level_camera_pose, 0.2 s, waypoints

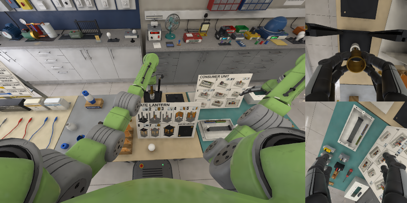R 586 482 321, 0 100 0, -55 0 84, 126, tips 18 -74 147, 18 74 147, -18 74 147, -18 -74 147. L -11 617 529, 0 100 -1, 9 -1 -100, 22, tips 19 19 145, 18 -19 145, -18 -20 146, -18 20 146. Base. Head -2 56. Camera 796, 0 83 55, 100 0 0
R646620330500600500445500584126t500500500i500500500m500500500r500500500 L497654382500600499509499400022t500500500i500500500m500500500r500500500 B500500500 E500500

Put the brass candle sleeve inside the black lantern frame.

L498661382500600499505499400007t499487495i500518493m501521492r501480493
